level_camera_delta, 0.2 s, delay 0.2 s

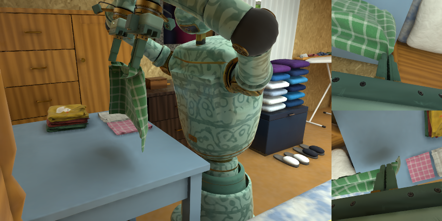R -175 73 820, -29 94 -17, -39 4 92, 2. L -82 72 654, -27 95 -16, 50 0 -87, 3. Base. Camera 1204, 0 30 95, 100 1 0

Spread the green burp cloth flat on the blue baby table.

R502500500485531500498 L501500502497499504501 B500500500
